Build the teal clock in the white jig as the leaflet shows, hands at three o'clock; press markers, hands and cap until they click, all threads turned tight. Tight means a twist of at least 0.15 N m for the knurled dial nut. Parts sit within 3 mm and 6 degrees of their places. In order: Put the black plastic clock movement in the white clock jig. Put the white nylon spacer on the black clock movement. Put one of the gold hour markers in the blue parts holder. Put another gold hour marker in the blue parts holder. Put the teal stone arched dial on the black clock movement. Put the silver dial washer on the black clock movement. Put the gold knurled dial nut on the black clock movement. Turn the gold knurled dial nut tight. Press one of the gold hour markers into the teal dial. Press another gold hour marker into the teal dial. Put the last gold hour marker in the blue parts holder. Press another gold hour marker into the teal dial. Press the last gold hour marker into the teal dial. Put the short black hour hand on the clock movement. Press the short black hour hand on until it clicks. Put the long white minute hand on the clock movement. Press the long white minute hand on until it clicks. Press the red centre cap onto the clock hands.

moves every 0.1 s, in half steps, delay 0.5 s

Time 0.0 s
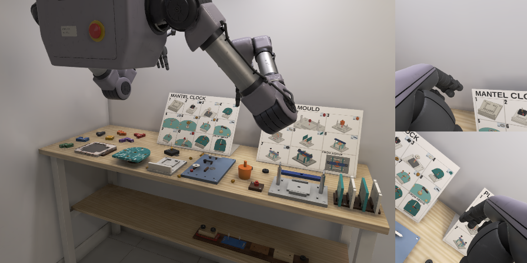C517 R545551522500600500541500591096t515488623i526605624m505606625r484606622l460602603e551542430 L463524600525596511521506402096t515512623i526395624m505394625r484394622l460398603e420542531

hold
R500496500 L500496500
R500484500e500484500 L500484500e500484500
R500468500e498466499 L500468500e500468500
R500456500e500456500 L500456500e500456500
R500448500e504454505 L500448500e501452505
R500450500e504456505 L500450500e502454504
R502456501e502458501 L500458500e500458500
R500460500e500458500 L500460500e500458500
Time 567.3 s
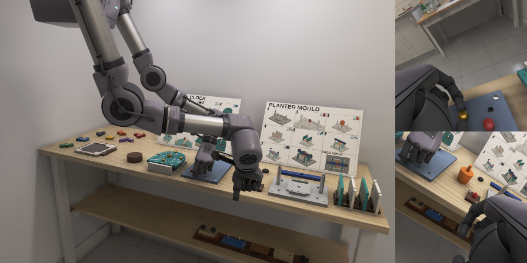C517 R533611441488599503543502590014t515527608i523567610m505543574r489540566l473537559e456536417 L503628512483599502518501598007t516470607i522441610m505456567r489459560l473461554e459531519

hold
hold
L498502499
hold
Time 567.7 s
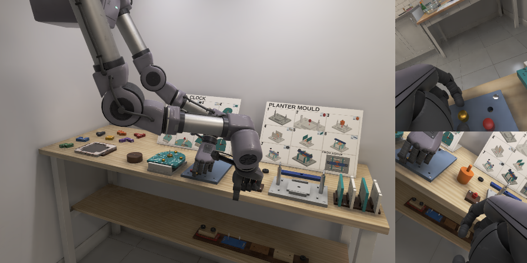C517 R533611441488599503543502590014t515527608i523567610m505543574r489540566l473537559e456536417 L503628512483599502518501598011t516472608i523435609m505457573r489460565l473462559e459530519

L499502497
hold
hold
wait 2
Li500502500
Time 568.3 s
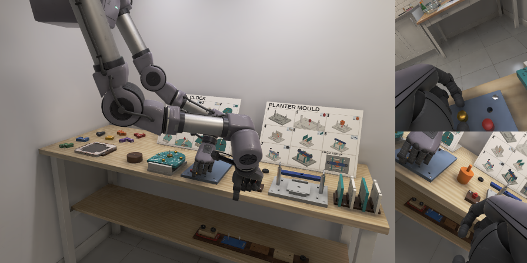C517 R533611441488599503543502590014t515527608i523567610m505543574r489540566l473537559e456536417 L502628512483599502518501598011t516472608i523435609m505456574r489460566l473462559e459530519

Lt500496500i500505500
hold
Li500505500
Lt500497500i500505500
Li500505500
Lt500500501i500501500
Lt500500499i500502498
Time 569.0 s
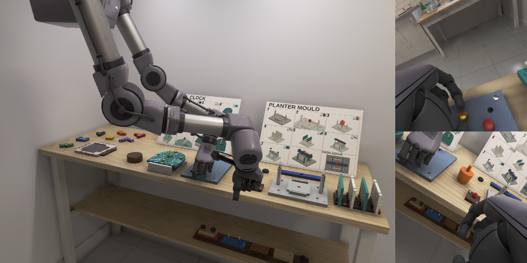C517 R533611441488599503543502590014t515527608i523567610m505543574r489540566l473537559e456536417 L502628512483599502518501598007t516469608i522439610m505456574r489460566l473462559e460530519

L499500502t500497498i500504497m500500498r500499498l500500498
Lt501495497i500506496m500500497r500500497
Li500505498m500500497l500500497
Lt501494498i500506498m500500497r500500497
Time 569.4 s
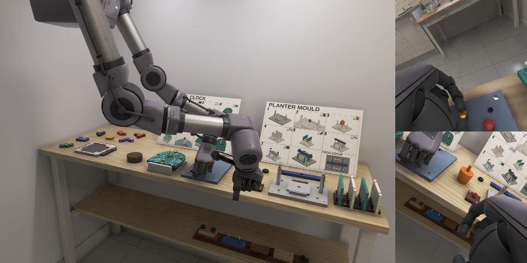C517 R533611441488599503543502590014t515527608i523567610m505543574r489540566l473537559e456536417 L502628512483599502518501598003t516468608i522443610m505456574r489460566l473462559e459530519

Lm500500497r500500497l500500498
Lt501494498m500500497l500500498
Lm500500497r500500497l500500498
hold
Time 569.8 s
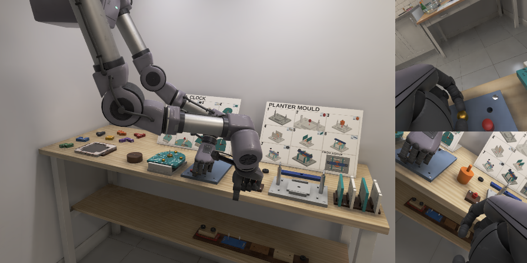C517 R533611441488599503543502590014t515527608i523567610m505543574r489540566l473537559e456536417 L502628512483599502518501598002t516467607i522444609m505456571r489460563l473462557e459531519

L500498500m500500497r500499497l500499498
L501496498
L501494498
L501494498m500499498r500499499l500499498
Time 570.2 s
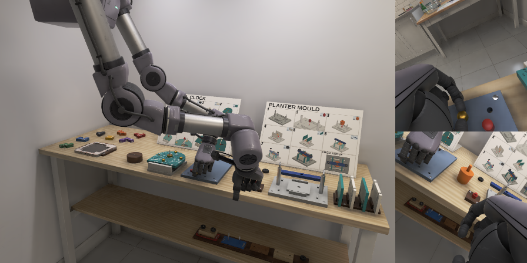C517 R533611441488599503543502590014t515527608i523567610m505543574r489540566l473537559e456536417 L502628512483599502518501598002t515467608i522444609m505456568r489460560l473462554e459531519

hold
hold
hold
L500494500
